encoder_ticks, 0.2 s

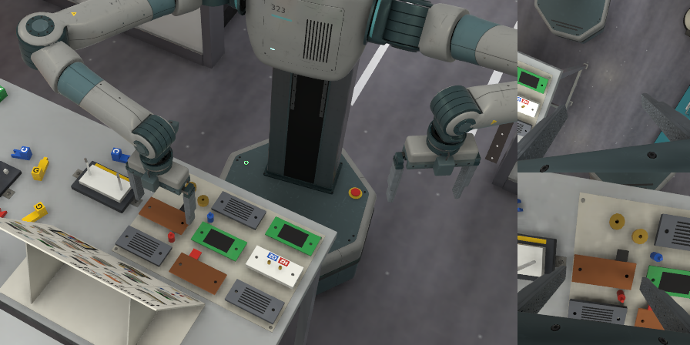R joints 94 42 -99 114 -90 83 -98, 547 -192 907, 0 0 -100, 17 99 0, 128. L joints 129 66 -110 124 111 -95 79, 449 361 1092, 0 0 -100, -39 92 0, 128. Torso joints 678. Base. Camera 1326 264 2279, -56 -17 -81, -31 95 2
3117,2523,918,3348,1022,2988,932,128,3521,2803,793,3460,3315,968,2942,128,678,0,0,2048

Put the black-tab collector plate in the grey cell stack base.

3095,2521,909,3343,998,2973,932,128,3520,2803,793,3460,3315,968,2942,128,678,0,0,2048
